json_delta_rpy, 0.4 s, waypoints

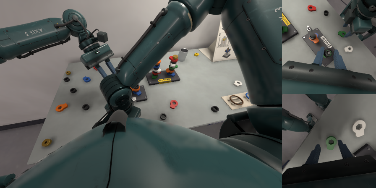R 253 15 42, 0 0 -100, 59 81 0, 54. L 418 48 143, -43 -37 -82, -65 76 -1, 29. Base. Head -11 53. Camera 102 -15 426, 58 -12 -80, -20 -98 0

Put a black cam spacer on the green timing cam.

{"right": {"position": {"x": 2.9, "y": 1.3, "z": -5.4}}, "left": {"position": {"x": -0.2, "y": -0.2, "z": -49.2}, "rotation": {"roll": 0.0, "pitch": -0.2, "yaw": 0.0}, "grip": 0.00}, "base": {"forward": -0.2, "left": -0.1, "turn_left": 0.0}, "head": {"pan": -0.1, "tilt": -0.1}}
